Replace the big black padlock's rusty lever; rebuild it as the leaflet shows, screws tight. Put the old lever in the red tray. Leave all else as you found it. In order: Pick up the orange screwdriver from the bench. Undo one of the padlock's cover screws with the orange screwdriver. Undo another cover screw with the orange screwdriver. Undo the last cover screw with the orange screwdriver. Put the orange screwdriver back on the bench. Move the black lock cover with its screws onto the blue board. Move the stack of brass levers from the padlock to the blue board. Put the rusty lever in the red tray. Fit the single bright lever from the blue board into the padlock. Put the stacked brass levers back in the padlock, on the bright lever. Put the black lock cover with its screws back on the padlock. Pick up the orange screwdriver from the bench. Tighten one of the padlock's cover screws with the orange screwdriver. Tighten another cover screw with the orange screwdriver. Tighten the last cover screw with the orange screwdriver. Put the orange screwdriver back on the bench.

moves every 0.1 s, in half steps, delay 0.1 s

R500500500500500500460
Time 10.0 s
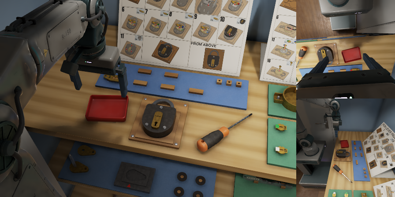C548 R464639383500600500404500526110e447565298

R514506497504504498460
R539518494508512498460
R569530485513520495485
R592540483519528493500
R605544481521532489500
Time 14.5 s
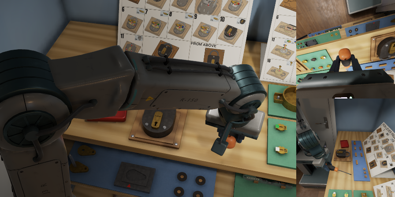C548 R545654355506598518404500529033e463566315

R547456499457416504500
R541456515456416497500
R533458530458416492500
R520460544461416484500
R506462555462416479500
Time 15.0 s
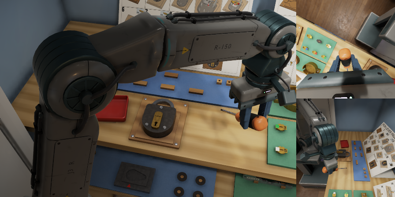C548 R554643360508598484410500456033e472571329

R490464561467416474500
R477468561471418470500
R458472559477420467500
R443482556482428469500
R439504540490448476500
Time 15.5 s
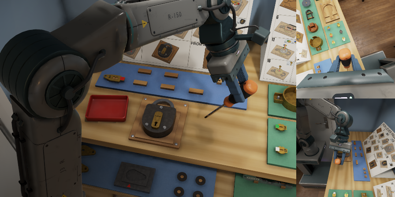C548 R546636375548586480461500408033e460567323

R446530523495472487500
R457544513498488496500
R461542511501496506500
R458522510506500521500
R452502511511502535500
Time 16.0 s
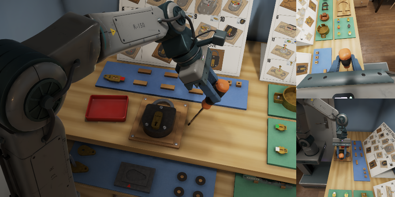C548 R535644379551585486474500403033e456566318

R450492512512500546500
R453492513514500549500
R454492514514500549500
R450494516515500551500
R449496515515500551500
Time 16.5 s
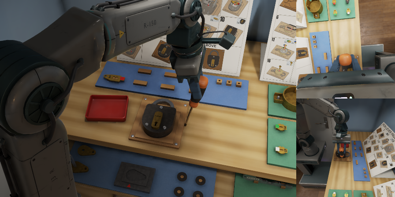C548 R522642383514599496474500404032e458566319

R464496509514500545500
R496494500
R521492494502500508500
R538494490498500496500
R538500490495500491500
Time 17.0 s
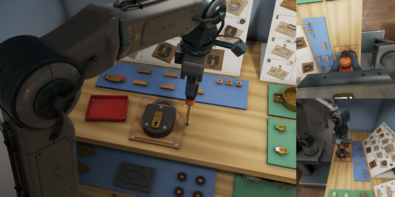C548 R522641383496600502474500404031e461567322

R521510494
R505516497498500496500
hold
hold
R503504501
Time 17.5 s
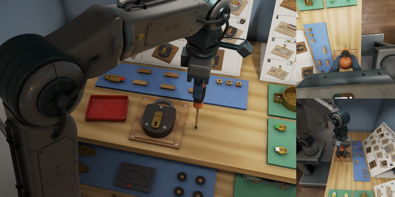C548 R525642382499600500474500403031e462567322

hold
R502496499
R500476500
R497458499501512497500
R493458499499544498500
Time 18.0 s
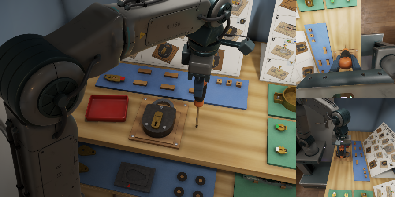C548 R525638382500600500471500404031e461567322

R491468500500576500500
R489474501500600500500
R488476499500610500500
R487478497500616500500
R487478497500616500500
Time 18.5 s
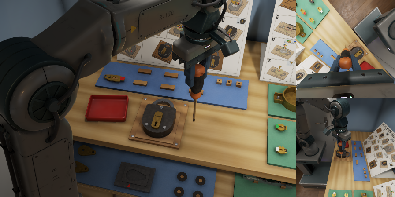C548 R522631382500600500409500458031e459566319

R487478496500616500500
R487480496498616501500
R488484495501618502500
R486490494500618500500
R482494491500616500500
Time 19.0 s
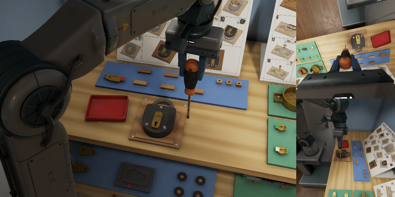C548 R519627380500600500417500556031e457566317

R479498490500616500500
R478500488500618500500
R477500489500618500500
R477502489501616502500
R477502489501616502500
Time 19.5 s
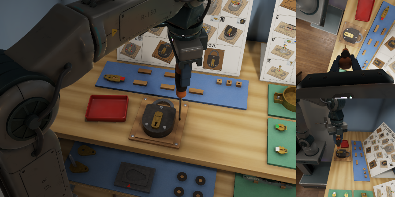C548 R513627378500600500504500600031e454565312

R474502488500618500500
R474500488500618500500
R474502488500616500500
R475500490500616500500
R471502492500618500500
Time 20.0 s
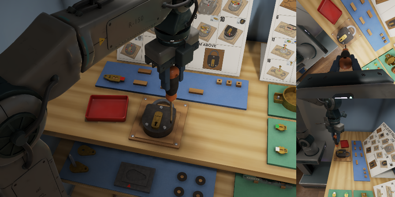C548 R507627375500600500588500548031e452565306

R477500494500600500500
R487500496500558500500
hold
hold
hold
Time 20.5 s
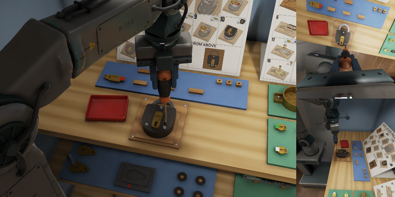C548 R504627374500600500600500504031e450565303

R499510503
R497518504
R497522504
R498518501
R500512500
R502508499
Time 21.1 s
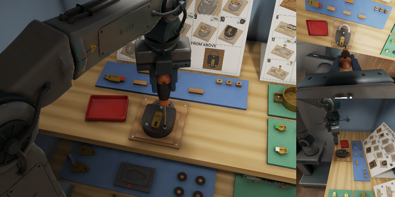C548 R503631375500600501600500504031e450565304

R502510499
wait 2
R503510501498450501500
R504510503498400501500
R502510504498376501500
R502510504500374500500
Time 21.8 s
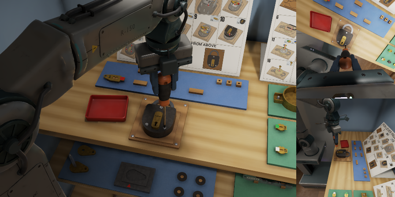C548 R504631375500600500589500546031e451565304

R502510504500372500500
R502510504498372501500
R500510504498372501500
R498508505498372501500
R497508504498372501500
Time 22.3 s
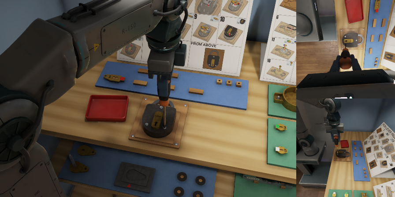C548 R504631376501600501499499600031e451565305

R497508504498372501500
R496508502498372501500
R496508502498372501500
R494508501498372501500
R494508501498372501500
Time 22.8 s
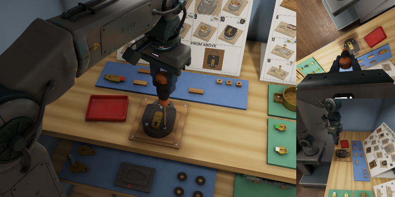C548 R503631377501600501410500543031e451565304

R495508498496374502500
R495508498496374502500
R496508496496372502500e509500495
R496508496498372501500
R497508495498372501500
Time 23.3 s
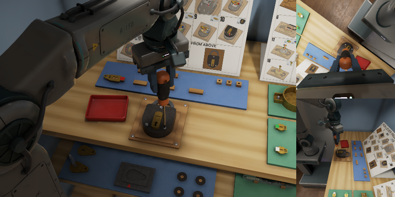C548 R502631377501600501421501439031e453565303

R499508494496372502500
R499508494498372501500
R501506493498382501500
R500498496498422501500
R499488498497474499500
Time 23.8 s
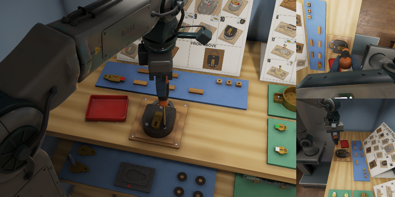C548 R502631375500600501515501401031e453565301

R500488500498542501500
R499494503498594501500
R501500506498622501500
R501500506499626498500
R502500504499626498500
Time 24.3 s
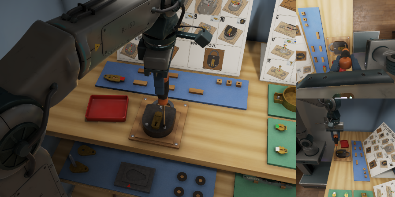C548 R502630376500600500457500410031e453565303

R503500501500626500500
R504500503500626500500
R504500503500626500500
R504500500500626500500
R504500500500626500500
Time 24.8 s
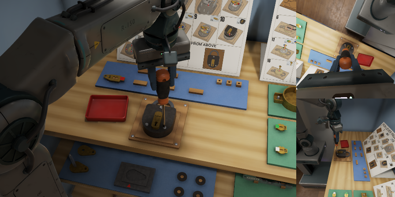C548 R503630377500600500400500498031e452565304

R504498498500626500500
R504500498500626500500
R504500498500626500500
R503500496500626500500
R503498496500626500500
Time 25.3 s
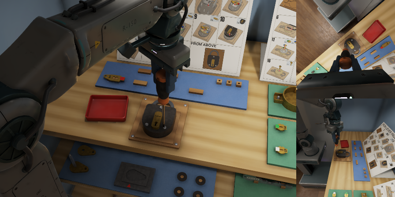C548 R504630376500600500453500588031e452565305

R500500496500626500500
R500500496500628500500
R498500496500626500500
R500498496500626500500
R497500495500626500500
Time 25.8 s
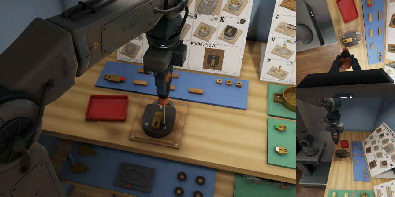C548 R504630375500600500558500581031e451565304

R496500497500628500500
R496500497500618500500
R497506499500576500500
R499514498500532500500
R500512500
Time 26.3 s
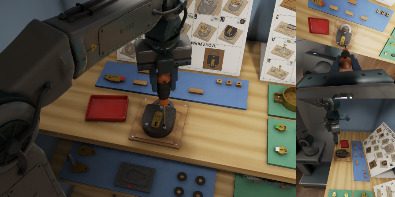C548 R503631375500600501600500505031e450565304

R500508500
hold
hold
R501506502498450501500
R503506501498400501500
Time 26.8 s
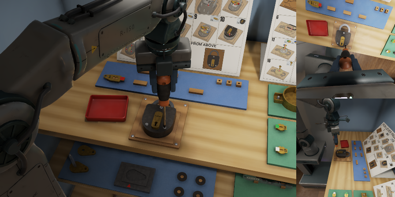C548 R503631375500600501599500515031e451565304

R504506503500374500500
R501508502500372500500
R502506504500372500500
R500506504498372501500
R500508504498372501500
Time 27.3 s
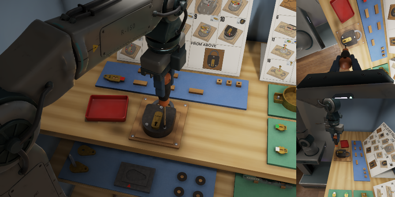C548 R504631375501600501532499595031e451565304

R498508505498370501500
R497508504499370503500
R497508504499370503500
R495508503499372503500
R495508503498372501500
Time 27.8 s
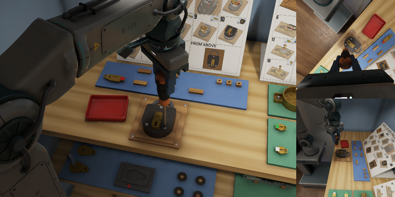C548 R504631376501600501429500571031e451565304

R495508503496372502500
R494508501496370502500
R495508498498370501500
R494508496498372501500
R496508496496372502500
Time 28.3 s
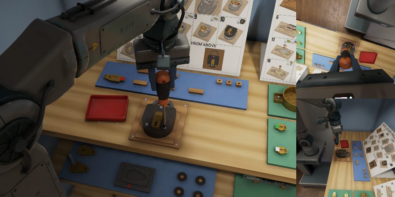C548 R502631377501600501405501468031e452565304

R496508496496372502500
R497508495496372502500
R496508493498372501500e508502494
R499508494498370501500e510502493
R499506494498378501500
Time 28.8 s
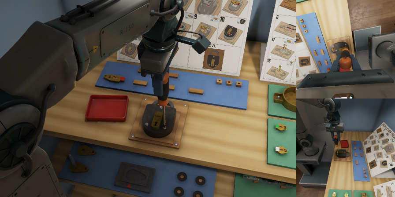C548 R502631376500600501487501401031e453565302

R500496496496420502500
R499488498497474499500
R500488500498542501500
R499494503498594501500
R500502504498620501500
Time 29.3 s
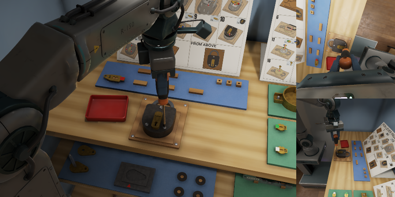C548 R502629376500600500489500401031e453565302

R500502504500626500500
R502500504500626500500
R504498503500626500500
R504498503499626498500
R505500502499626498500
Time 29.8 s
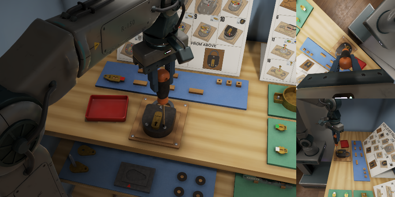C548 R502630376500600500406500465031e452565304

R505500502500626500500
R504500500500626500500
R504500498500626500500
R504500498500626500500
R504500498500628500500
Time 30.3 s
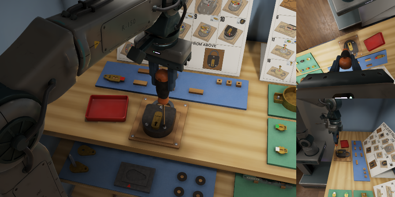C548 R503630376500600500427500568031e452565305

R503498496500628500500
R500500496500626500500
R502500495500626500500
R500500496500626500500
R498498496500626500500
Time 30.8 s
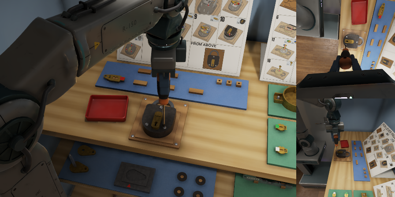C548 R504630376500600500529500596031e451565305

R498498496500626500500
R498500496500626500500
R496500497500626500500
R496502497499618498500
R496506497499578498500
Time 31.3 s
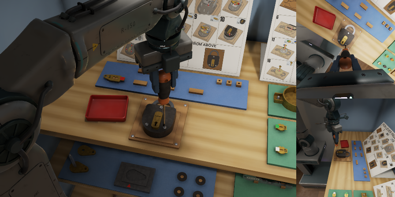C548 R503630375500600500598500519031e451565304

R499514498500532500500
R500512500
R500508500
hold
hold
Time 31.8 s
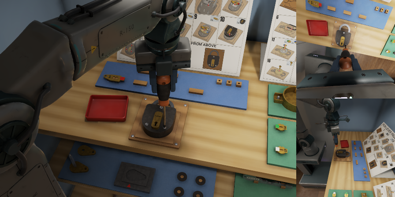C548 R503631375500600500600500504031e450565304

hold
R502506499500450500500
R503506501500402500500
R504506503498374501500
R503506505498372501500
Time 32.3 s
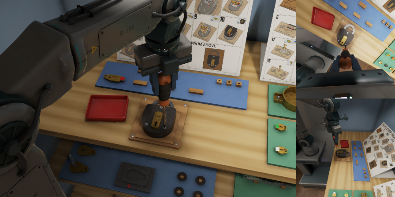C548 R504631375500600500584499555031e451565304

R502506504498372501500
R500506504500372500500
R500506504498370501500
R500508504499370503500
R498508505499372503500
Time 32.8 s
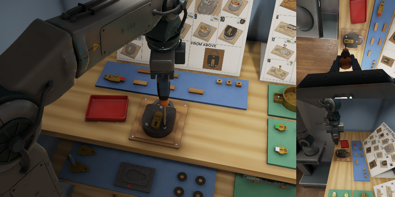C548 R504631376501600500488500599031e451565305

R496508504498372501500
R495508503498372501500
R496508502499370503500
R496508500499370503500
R494508501496372502500
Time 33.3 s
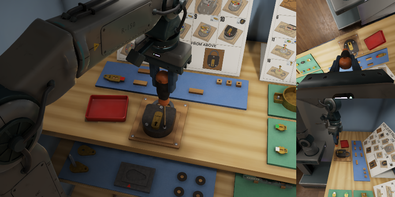C548 R503631377501600501406500533031e452565304

R493508499498372501500
R495508498498372501500
R494508496498370501500
R496508496496370502500
R497508495496372502500
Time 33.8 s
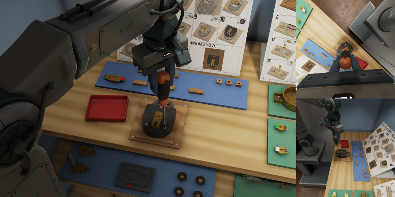C548 R502631376501600501428501430031e452565303

R497508495496372502500e509500495
R499508494498372501500
R499506494498378501500
R500496496498420501500
R499488498497474499500
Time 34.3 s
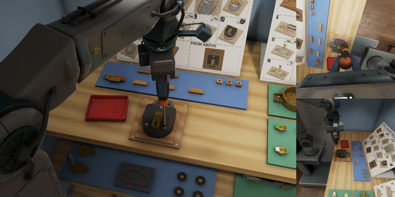C548 R502631376500600501519501402031e453565301

R500488500498542501500
R502496504498594501500
R500502504498620501500
R500500504500626500500
R502498504500626500500
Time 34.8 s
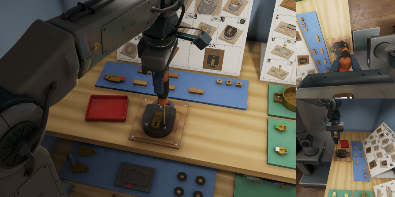C548 R502630376500600500448500415031e452565303

R504498503500626500500
R504500503499626498500
R503500501499626498500
R504500503500626500500
R505500502500626500500
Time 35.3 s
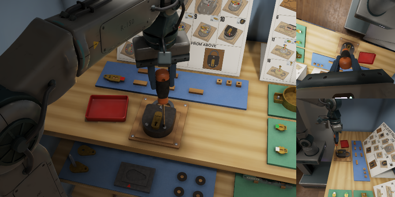C548 R503630377500600500400500508031e452565304

R504500500500626500500
R504500498500626500500
R503500496500628500500
R503498496500628500500
R502498495500626500500
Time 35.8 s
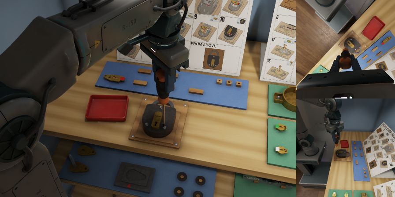C548 R504630376500600500464500593031e452565305

R502500495500626500500
R500500496500626500500
R498500496500626500500
R498500496500626500500
R497500495500626500500
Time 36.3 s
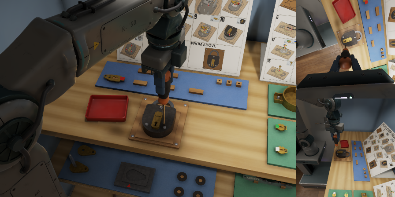C548 R504630375500600500567500574031e451565304

R498500496500628500500
R496500497499618498500
R497506499499578498500
R497512499
R500512500
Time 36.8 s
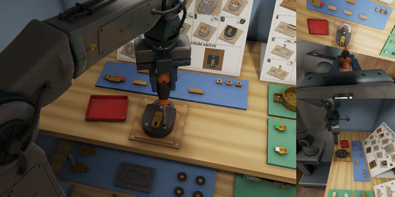C548 R503631375500600500600500504031e450565303

R502508499
hold
R500506500
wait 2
R503506501498450501500
R504506503498402501500
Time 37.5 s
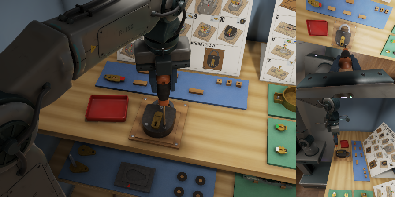C548 R503631375500600500600500506031e450565304

R504506503500374500500
R502506504500372500500
R502506504501372502500
R503506505499372503500
R501506506498370501500
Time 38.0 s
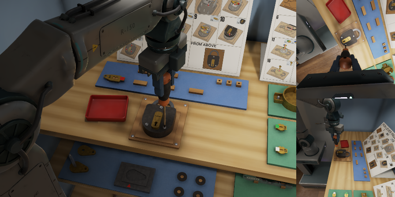C548 R504631375500600500543499591031e451565304

R498506505498370501500
R497506504501372502500
R497506504499372503500
R496508504498372501500
R493508504498372501500
